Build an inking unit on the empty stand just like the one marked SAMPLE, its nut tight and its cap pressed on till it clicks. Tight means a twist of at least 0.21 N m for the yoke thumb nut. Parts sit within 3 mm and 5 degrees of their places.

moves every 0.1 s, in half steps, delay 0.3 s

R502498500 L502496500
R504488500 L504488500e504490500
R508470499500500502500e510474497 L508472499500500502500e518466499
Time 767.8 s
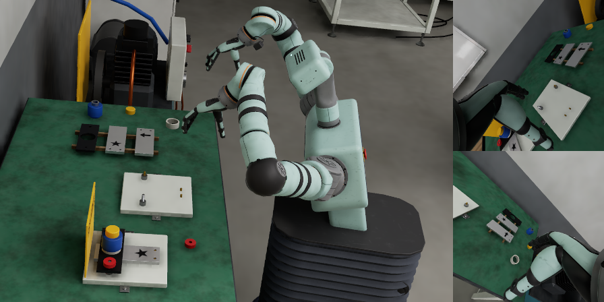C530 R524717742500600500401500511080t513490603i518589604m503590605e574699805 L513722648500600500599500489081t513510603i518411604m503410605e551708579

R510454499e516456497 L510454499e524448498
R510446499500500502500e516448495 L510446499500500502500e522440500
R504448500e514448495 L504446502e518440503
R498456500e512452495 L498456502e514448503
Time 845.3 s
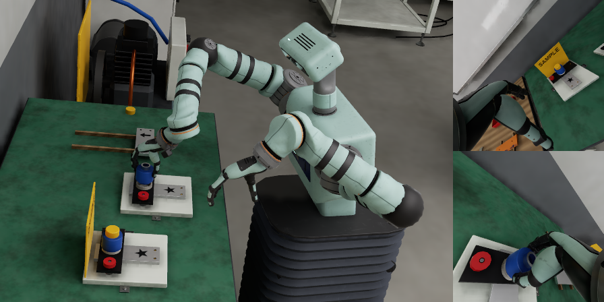C530 R476761653500600500410500544044t512512605i518568605m504568605e507692713 L532710555500600500597500525081t513510603i518411604m503410605e621696547

R500496506
R500496506
hold
hold
R500500500508500495500
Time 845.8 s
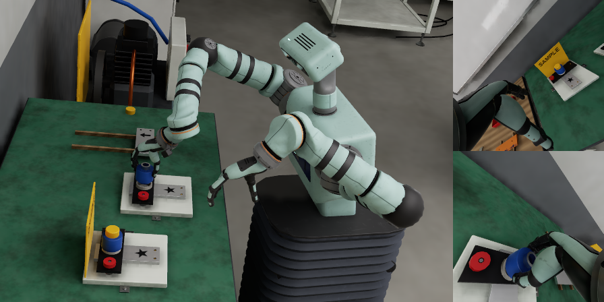C530 R476761653500600500410500543044t512512605i518568605m504568605e507692713 L532710555500600500597500525081t513510603i518411604m503410605e621696547

R500502498517500493500t502512499m500495499
R502504498514500495500
R502504500506500498500
R500502504500500500500
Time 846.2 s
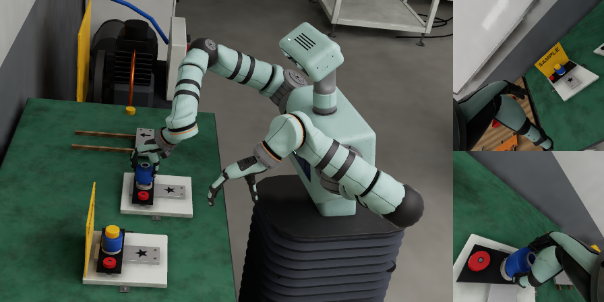C530 R476762654503600505410501544044t512512605i518568605m504568605e507692712 L532710555500600500597500525081t513510603i518411604m503410605e621696547

R500500504496500502500
R502502506490500505500
R504504506488500505500
R504504506490500505500
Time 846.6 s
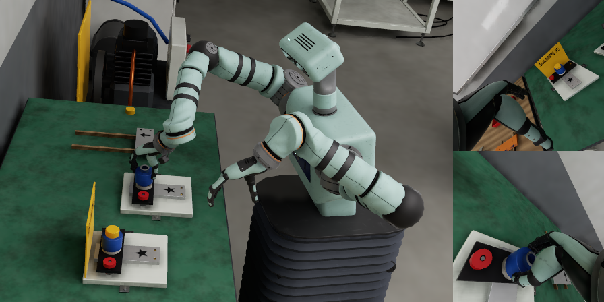C530 R475763653504600509410500544043t514511605i518568605m503567605e508692708 L532710555500600500597500525081t513510603i518411604m503410605e621696547

R504504506492500505500t500512498i500493500m500496499
R502502504
R502500504498500500500
hold
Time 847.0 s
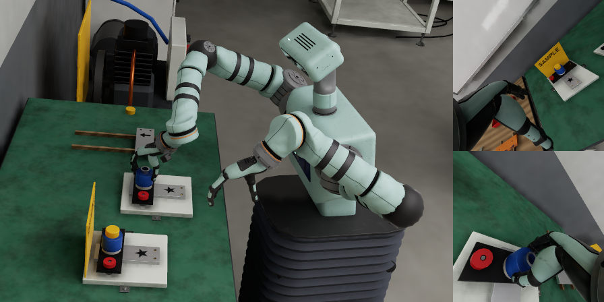C530 R476765654501600502410500544043t514511605i518568605m503567605e507693712 L532710555500600500597500525081t513510603i518411604m503410605e621696547

hold
Rt500510499i500494499m500496499
Rt500503500i500498500m500499500
Rt500499500i500501500m500501500
Rt500499500i500501500m500501500
Rt500498500i500502500m500502500
Rt500498500i500503500m500503500
Rt500494500i500506500m500506500
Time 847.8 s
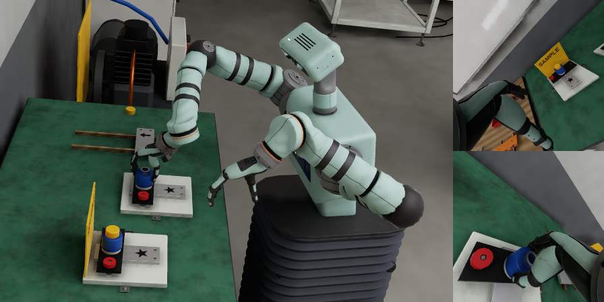C530 R476765654500600500410500544045t513511605i518569606m503568605e506694713 L532710555500600500597500525081t513510603i518411604m503410605e621696547

Rt500493500m500506500
Rt499495500
hold
R502492502
R502472502
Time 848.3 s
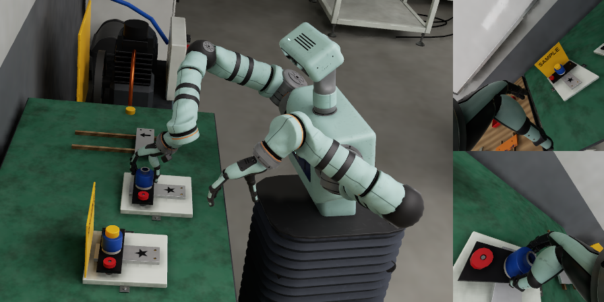C530 R476765654500600500410500544057t513505605i518575606m503574605e506694713 L532710555500600500597500525081t513510603i518411604m503410605e621696547

R500448506
R496432528500502500500
R492430555500506500500e506468550
R486450581500508500500e502478574
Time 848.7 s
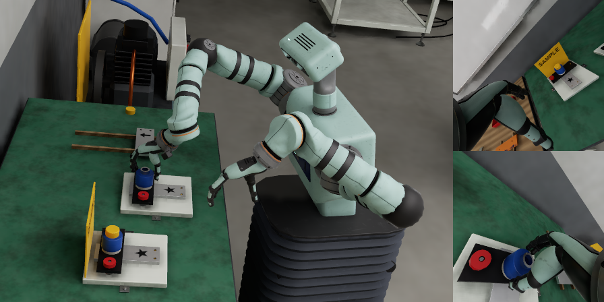C530 R476763654500600500410500544060t513503605i518576606m503576605e507692713 L532710555500600500597500525081t513510603i518411604m503410605e621696547

R480476600500508500500e503486584
R478490608500508500500
R478496608500508500500
R480496608502508500500
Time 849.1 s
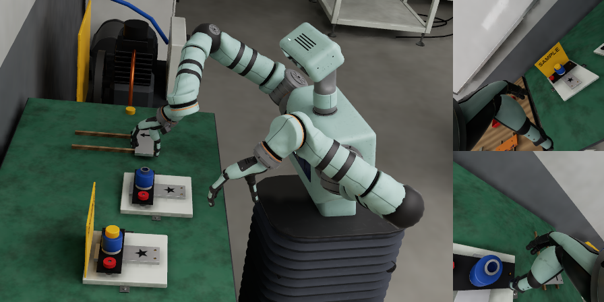C530 R474750664500600500412500547060t513503605i518576606m503576605e508685725 L532710555500600500597500525081t513510603i518411604m503410605e621696547

R480498608502508500500
R480498608500508500500
R480498610500508500500
R480498610502508500500
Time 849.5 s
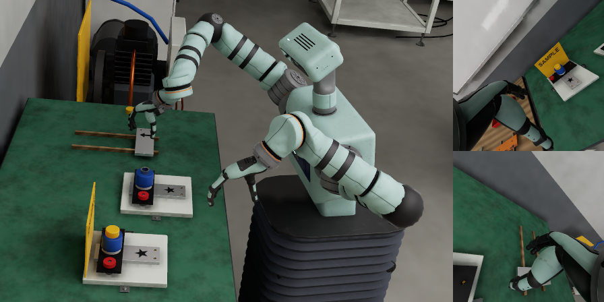C530 R468749691500600500415500552060t513503605i518576606m503576605e511684745 L532710555500600500597500525081t513510603i518411604m503410605e621696547

R480498608502508500500
R480498606502508500500
R480496606500508500500
R480496608500508500500
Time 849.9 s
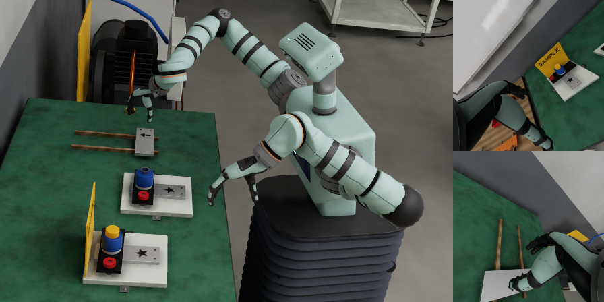C530 R464749711500600499417500557060t513503605i518576606m503576605e517685763 L532710555500600500597500525081t513510603i518411604m503410605e621696547

R480498608502508500500
R480500606502508500500
R480504606500508502500
R480510606500508502500
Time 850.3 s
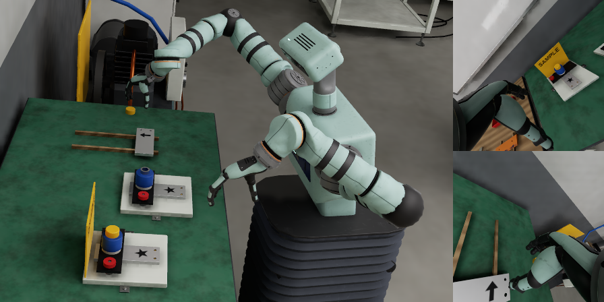C530 R459749738500600499421501562060t513503605i518576606m503576605e526689777 L532710556500600500597500525081t513510603i518411604m503410605e621696547

R480518604502508500500
R482534598502508500500
R485548585500508502500
R489558563500508502500
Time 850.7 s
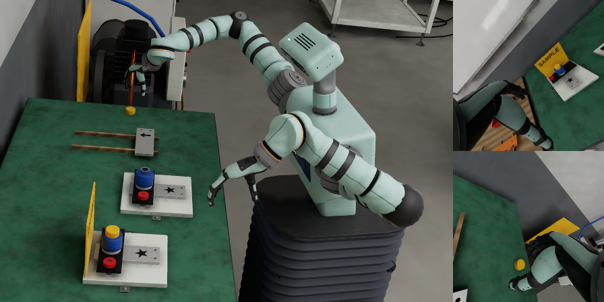C530 R454751758500600499425500566060t513503605i518576606m503576605e533694786 L532710556500600500597500525081t513510603i518411604m503410605e621696547

R493562539502506502500
R497552516
R500536504500502502500
R504518500
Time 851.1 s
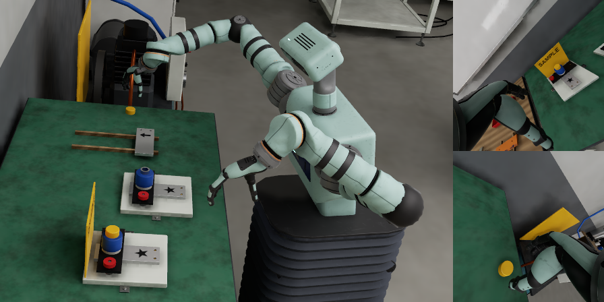C530 R451761777500600499429501570060t513503605i518576606m503576605e535698789 L532710556500600500597500525081t513510603i518411604m503410605e621696547

hold
hold
hold
hold
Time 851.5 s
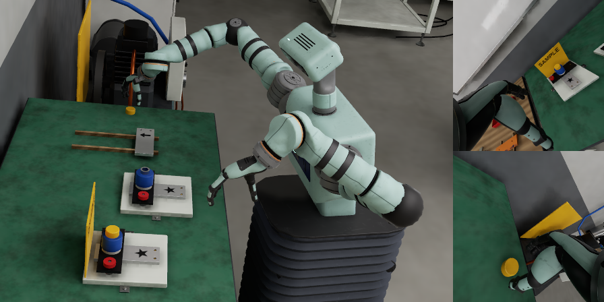C530 R450770779500600500430500572060t513503605i518576606m503576605e533700789 L531710556500600500597500525081t513510603i518411604m503410605e621696547

hold
hold
R502496498
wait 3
R502512498500500498500t500504500i500496500m501495500e487500491
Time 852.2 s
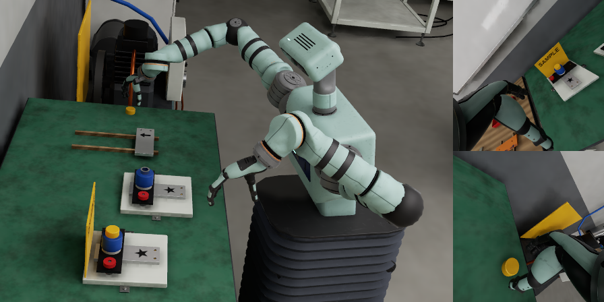C530 R450770779499600500430500572060t513503605i518576606m503576605e533700789 L532710556500600500597500525081t513510603i518411604m503410605e621696547

R500528494e481504487
R500532494t500504500i500496500m500495500e481506487
R502528498t500501500i499500500m500499500
R502518500t500507500i499496500m500498500
R502510502t500501500i499500500m500499500
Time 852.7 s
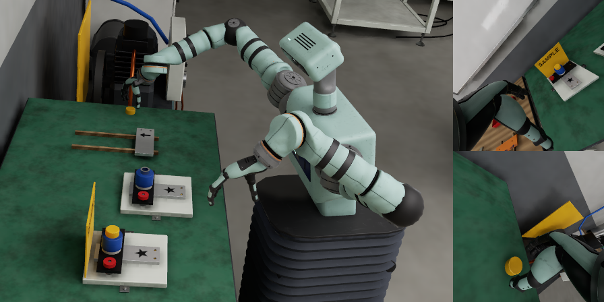C530 R450773778500600500430500572055t513505605i518573606m504572605e531701787 L532710556500600500597500525081t513510603i518411604m503410605e621696547

Rt500506500i500496500m500497500
R504498500t500499500i501500500m499500500
Rm500501500
Rm500501500
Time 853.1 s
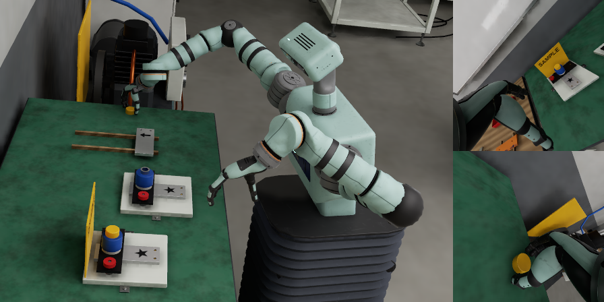C530 R450779778500600500430500572048t513510605i517570606m504570605e529702787 L531710556500600500597500525081t513510603i518411604m503410605e621696547

Rt500502500i500498500m500497500
Rt500509500i500492500m500491500
Rt500511500i500489500m500488500
Rt500501500i500497500m500498500
Rt500506499i500496499m500498499
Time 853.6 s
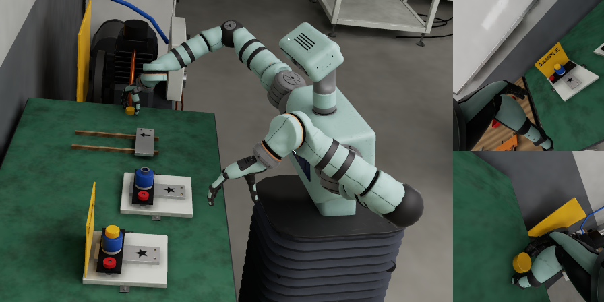C530 R450779778500600500430500572047t513509605i518570606m503569605e529702787 L532710556500600500597500525081t513510603i518411604m503410605e621696547

Rt501511497i499493498m500496499
Rt501517496i499489498m500493499
Rt501513497
Rt501513497i500490498
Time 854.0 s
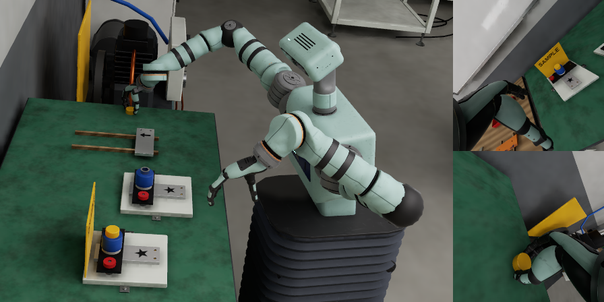C530 R450779778500600500430500572032t513517605i518562605m503562605e529702787 L532710556500600500597500525081t513510603i518411604m503410605e621696547

R502494500
R502486500
R502466500
R504444496500498500500
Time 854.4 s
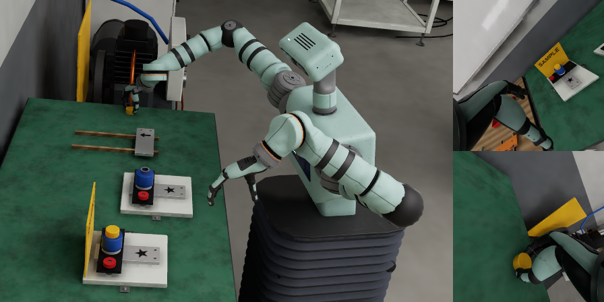C530 R450779778500600500430500572026t513520604i518560605m503559605e529702787 L532710556500600500597500525081t513510603i518411604m503410605e621696547

R506422479500494500500
R509410463500492500500
R514414443500492500500
R516426425500494500500
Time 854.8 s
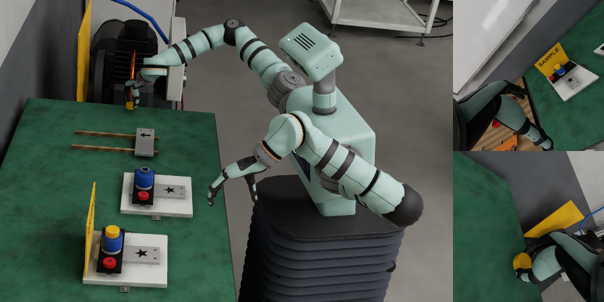C530 R450774778500600500430500572026t513520604i518560605m503559605e532700788 L531710556500600500597500525081t513510603i518411604m503410605e621696547

R519440412500494498500
R523454404500492498500
R522466398500492500500e473470464
R522474396500492500500
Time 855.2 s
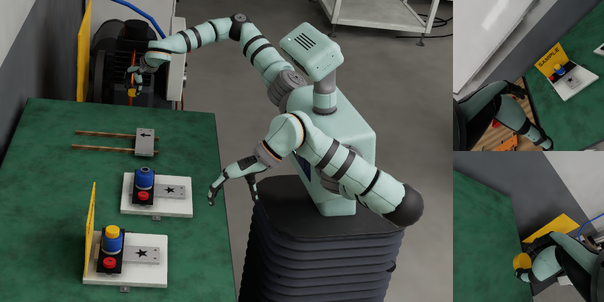C530 R452756768500600500426500568026t513520604i518560605m503559605e534695788 L532710556500600500597500525081t513510603i518411604m503410605e621696547

R524480396500492498500
R524486396500494498500
R524490396498494500500
R524494396498492500500
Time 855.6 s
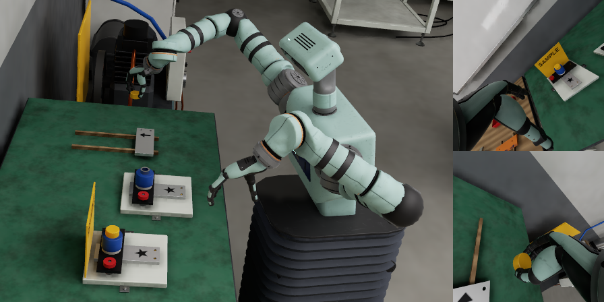C530 R457747744500600500422500563026t513520604i518560605m503559605e529690781 L532710556500600500597500525081t513510603i518411604m503410605e621696547

R524496396500492500500
R524498398500492500500
R524498398498492500500
R524498398498492500500
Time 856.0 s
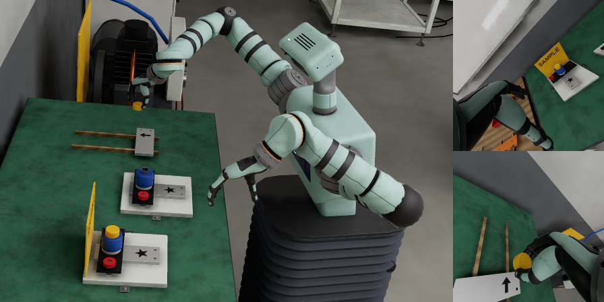C530 R462745720500600500419500558026t513520604i518560605m503559605e521685769 L531710556500600500597500525081t513510603i518411604m503410605e621696547

R524496398498492500500
R524496398498492498500
R522498398498492500500
R522498398500492500500
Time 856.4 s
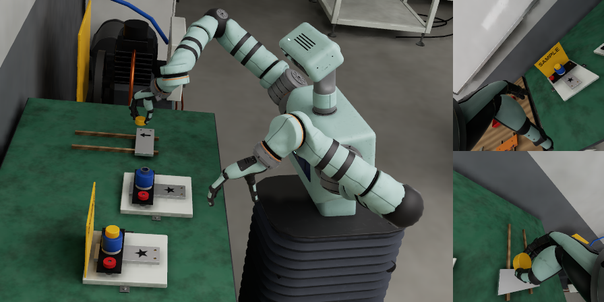C530 R467746697500600501416500554026t513520604i518560605m503559605e514683752 L532710555500600500597500525081t513510603i518411604m503410605e621696547

R524500398500492500500
R524506402498492500500
R520520418498494500500
R515532439498494502500
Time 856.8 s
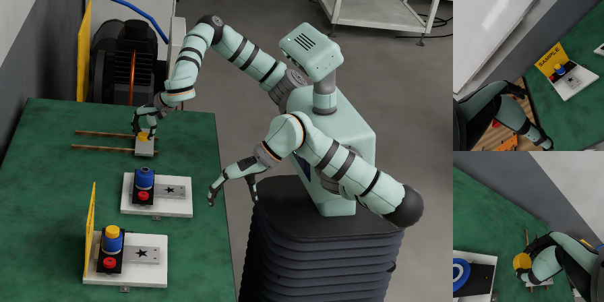C530 R472746674501600501413500549026t513520604i518560605m503559605e510682733 L532710555500600500597500525081t513510603i518411604m503410605e621696547

R507534467m501495498
R503528492498498500500
R502516502
Rt501509498i499494499m500497499
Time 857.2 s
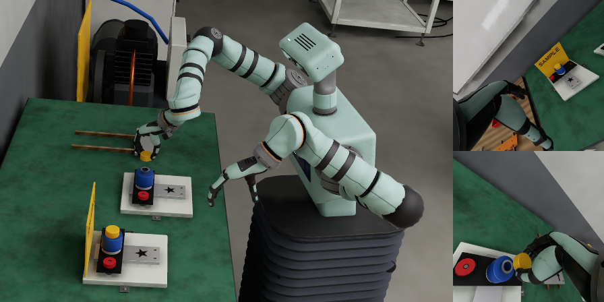C530 R476750655501600501410500544026t513520604i518560605m503559605e509685716 L532710555500600500597500525081t513510603i518411604m503410605e621696547

hold
hold
hold
hold
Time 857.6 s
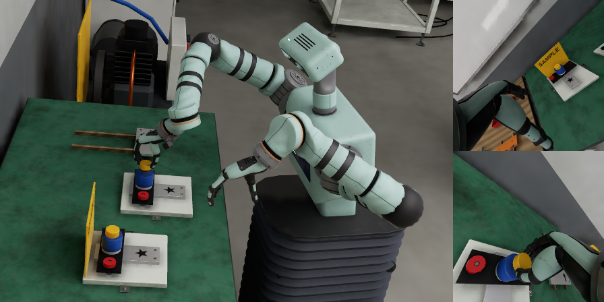C530 R476755653501600501410500544026t513520604i518560605m504559605e508688714 L532710556500600500597500525081t513510603i518411604m503410605e621696547

R500496506
hold
hold
hold
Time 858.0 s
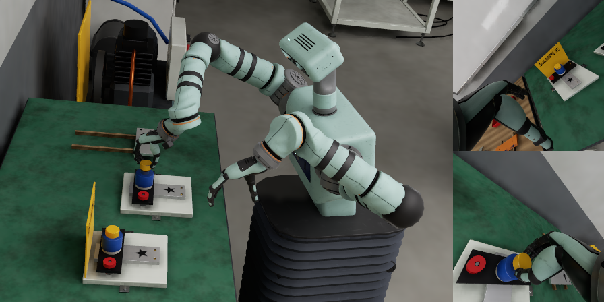C530 R476755653501600500410500544027t513520604i518560605m503559605e508688714 L532710555500600500597500525081t513510603i518411604m503410605e621696547

R498502498512500495500
R498504496523500488500
R500504496517500491500
R502504500508500497500
R502504506500500502500
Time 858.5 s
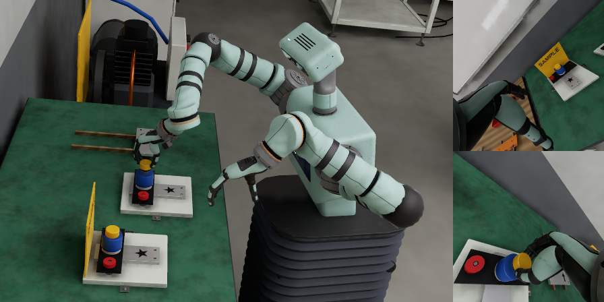C530 R476755654502600504410500544027t513520604i518560605m503559605e509688712 L532710556500600500597500525081t513510603i518411604m503410605e621696547

R503502508494500502500
R503502508488500505500
R503504508485500507500
R504506506487500507500
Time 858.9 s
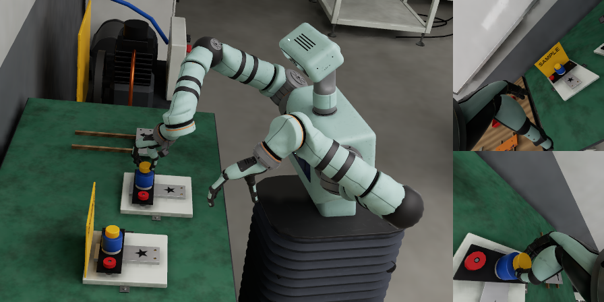C530 R476756653506599512410500544027t513520604i518560605m503559605e510688708 L532710555500600500597500525081t513510603i518411604m503410605e621696547

R504506504490500505500
R502504504494500502500
Rt500509499
hold
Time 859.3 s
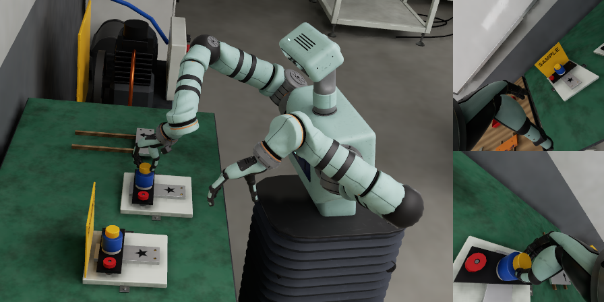C530 R476758654501600503410500544027t513520604i518560605m503559605e508689713 L532710555500600500597500525081t513510603i518411604m503410605e621696547

R502498502
hold
hold
hold
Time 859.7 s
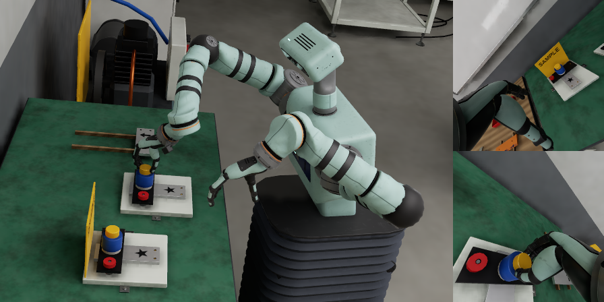C530 R476759654500600500410500544027t513519605i518560605m503559605e508690714 L532710555500600500597500525081t513510603i518411604m503410605e621696547

hold
R500504502t500508498i500494499
R500510502
R502514504
R502514504t501511497i500493498
R500512502t501514497i500491498m500496499
